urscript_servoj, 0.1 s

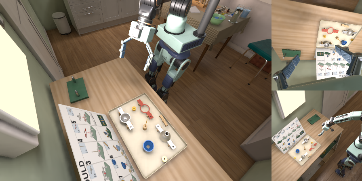R joints -26 10 -2 123 1 22 0, 480 204 264, 38 17 -91, -41 91 0, 138. Torso joints 449. Base. Camera 721 628 695, -32 -50 -80, -87 50 3
servoj([-0.4544, 0.1787, -0.0311, 2.1433, 0.0139, 0.3874, -0.0054])
rq_move(0)
set_torso([0.449])
set_base([0.000, 0.000, 0.0000])

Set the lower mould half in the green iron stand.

servoj([-0.4539, 0.1786, -0.0309, 2.1434, 0.0147, 0.3873, -0.0065])
set_base([0.007, -0.005, 0.0042])
